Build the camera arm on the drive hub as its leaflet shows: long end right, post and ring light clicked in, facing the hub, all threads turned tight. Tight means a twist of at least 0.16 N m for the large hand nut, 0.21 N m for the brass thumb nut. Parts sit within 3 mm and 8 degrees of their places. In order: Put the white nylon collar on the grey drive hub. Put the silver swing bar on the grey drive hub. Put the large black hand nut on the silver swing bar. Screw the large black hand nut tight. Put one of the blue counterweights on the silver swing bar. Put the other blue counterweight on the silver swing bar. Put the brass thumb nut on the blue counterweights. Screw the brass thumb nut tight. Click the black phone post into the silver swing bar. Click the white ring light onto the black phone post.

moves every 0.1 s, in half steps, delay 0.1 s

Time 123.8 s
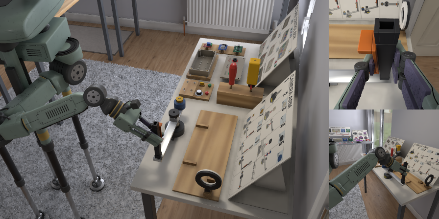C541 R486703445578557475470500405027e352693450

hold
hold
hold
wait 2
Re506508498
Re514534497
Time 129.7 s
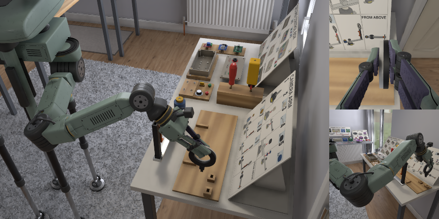C541 R520687422570568478470499405013e395682438

R454424546
R452426548
R448428548
R446430547
R448440540
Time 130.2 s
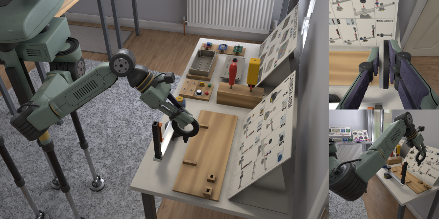C541 R507666435570568477470499405013e387671440

R454456530
R473478515
R490492504500502500500
hold
hold
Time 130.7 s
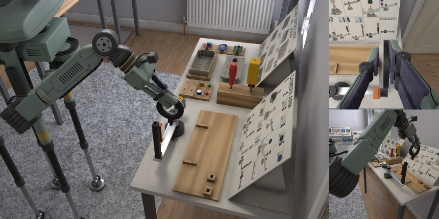C541 R499658441570568477469499405013e383668441

R476500509
R449502516
R439500519
R445500517
R467502510502500502500
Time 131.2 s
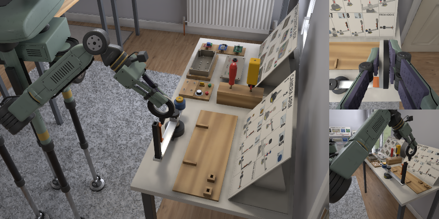C541 R489659444570568476469499405013e374671442

hold
hold
hold
hold
R500500502
R500502502
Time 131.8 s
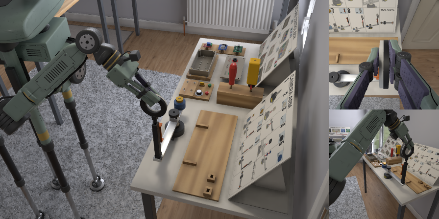C541 R486659445569568477469500405013e373671442

R500506500
R500510500
R500512500
R500512500
R498512500
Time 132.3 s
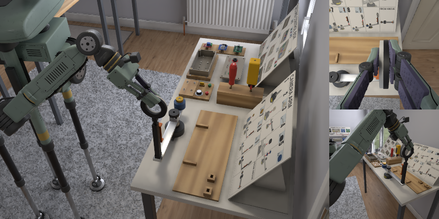C541 R486661445569568477469499405013e373672442

R500512500
R500510500
R500508498
R498508496502500500500
R496508492504500498500
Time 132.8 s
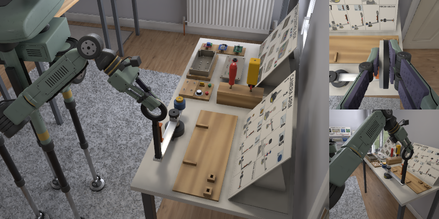C541 R486664445569568477469500405013e372674442

R496510492
R498510494
R500512498
R502516498
R502520498
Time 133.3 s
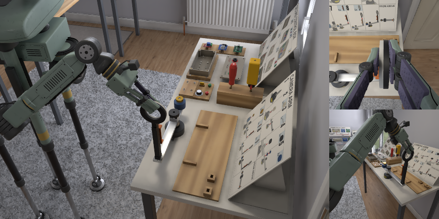C541 R485665443570568478469502405013e370677442

R502520500502500502500
hold
hold
hold
R504514500
R504508500
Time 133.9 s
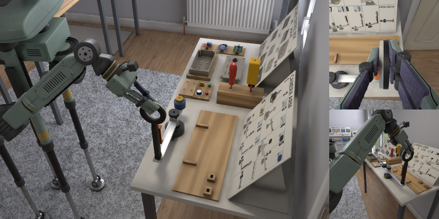C541 R485665443571567478469502405013e370678442

R504504500
R502500500
R502496504500500504500
R502494506498500504500
R502492506496500504500
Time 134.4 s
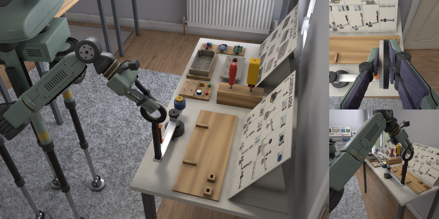C541 R486665444570568478469502405013e371677442

R502490506
R502490506496500502500
R502488506496500502500
R502488506
R500492502498500500500
